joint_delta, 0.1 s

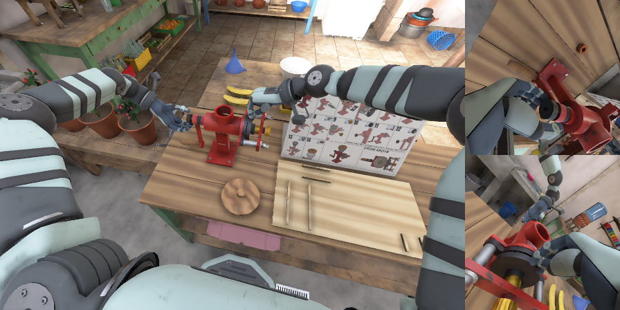R joints 132 2 18 80 -38 -27 -46, 544 49 220, 5 25 -97, 16 95 26, 0, tips 13 48 101, 21 39 102, 4 37 101, -8 34 51. L joints 115 50 41 68 29 -74 52, 538 268 173, 1 -100 0, 8 0 100, 44, tips 12 -11 105, 17 -68 106, 3 -68 105, -11 -68 102. Torso joints 685. Base. Camera 124 18 608, 56 13 -82, 23 -97 0

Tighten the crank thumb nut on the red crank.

R494497498501503502497501t497493502i502504502m499504502r500500500 L499501502500500502501501t500500500i500501500m500500500r500500500 B500500500
